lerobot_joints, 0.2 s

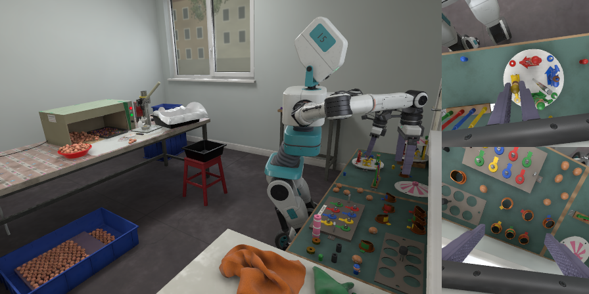R joints 130 63 -123 101 -73 90 -145, 440 -363 1002, 0 0 -100, 4 100 0, 128. L joints 88 33 -95 102 -85 91 -127, 403 134 866, -17 5 -98, 27 96 0, 17. Torso joints 338. Base. Camera 114 -1532 1448, -33 89 -33, 94 33 -4
{"right_j1.pos": 129.7, "right_j2.pos": 62.7, "right_j3.pos": -123.1, "right_j4.pos": 100.6, "right_j5.pos": -72.7, "right_j6.pos": 90.1, "right_j7.pos": -145.2, "right_grip.pos": 100, "left_j1.pos": 87.6, "left_j2.pos": 33.1, "left_j3.pos": -94.5, "left_j4.pos": 101.7, "left_j5.pos": -85.2, "left_j6.pos": 90.8, "left_j7.pos": -126.9, "left_grip.pos": 13, "t1.pos": 338.3, "forward.pos": 0.0, "left.pos": 0.0, "turn_left.pos": 0.0}

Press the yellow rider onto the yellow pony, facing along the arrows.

{"right_j1.pos": 129.7, "right_j2.pos": 62.8, "right_j3.pos": -123.0, "right_j4.pos": 100.7, "right_j5.pos": -72.7, "right_j6.pos": 90.1, "right_j7.pos": -145.1, "right_grip.pos": 100, "left_j1.pos": 86.8, "left_j2.pos": 33.0, "left_j3.pos": -95.0, "left_j4.pos": 101.8, "left_j5.pos": -86.1, "left_j6.pos": 90.1, "left_j7.pos": -127.1, "left_grip.pos": 0, "t1.pos": 338.3, "forward.pos": 0.1, "left.pos": -0.1, "turn_left.pos": 0.0}
